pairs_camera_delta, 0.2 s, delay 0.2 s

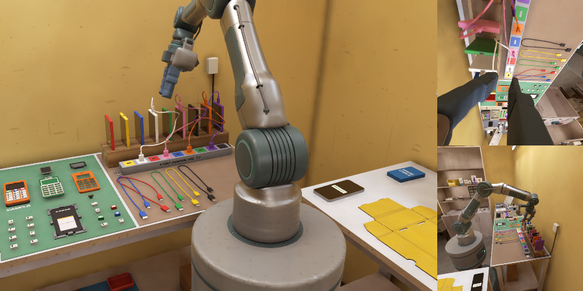R -171 -169 1379, -28 96 8, 36 18 -92, 24. Base. Camera 622, 3 -92 -39

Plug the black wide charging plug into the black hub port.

position x=+30 y=+25 z=-52 rotation rx=-8.4 ry=+14.8 rz=-5.1 | base forward=+0 left=+0 turn_left=+0.0
